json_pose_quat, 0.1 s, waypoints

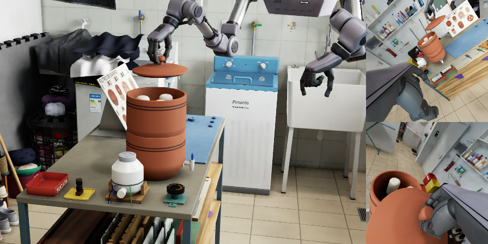R 603 -293 404, 0 0 -100, 97 -25 0, 21, tips 14 29 123, 22 65 125, 5 64 125, -12 43 55, -28 40 51. L 602 333 373, 0 0 -100, -46 89 0, 36, tips 16 -11 124, 24 -81 126, 5 -43 74, -11 -40 66, -27 -38 59. Base. Camera 2153 906 754, -78 -55 -29, -58 82 2
{"right": {"position": [0.603, -0.293, 0.404], "rotation": [0.001, -0.792, -0.611, 0.001], "gripper": 0.021, "thumb": [0.014, 0.029, 0.123], "index": [0.022, 0.065, 0.125], "middle": [0.005, 0.064, 0.125], "ring": [-0.012, 0.043, 0.055], "little": [-0.028, 0.040, 0.051]}, "left": {"position": [0.602, 0.333, 0.373], "rotation": [0.001, 0.239, -0.971, -0.001], "gripper": 0.036, "thumb": [0.016, -0.011, 0.124], "index": [0.024, -0.081, 0.126], "middle": [0.005, -0.043, 0.074], "ring": [-0.011, -0.040, 0.066], "little": [-0.027, -0.038, 0.059]}, "base": [0.000, 0.000, 0.000]}

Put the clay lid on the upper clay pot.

{"right": {"position": [0.609, -0.292, 0.408], "rotation": [-0.002, -0.793, -0.609, -0.003], "gripper": 0.007, "thumb": [0.020, 0.062, 0.109], "index": [0.020, 0.045, 0.118], "middle": [0.005, 0.046, 0.117], "ring": [-0.012, 0.042, 0.056], "little": [-0.027, 0.040, 0.051]}, "left": {"rotation": [0.003, 0.239, -0.971, 0.001], "index": [0.024, -0.082, 0.126], "ring": [-0.012, -0.041, 0.066]}}
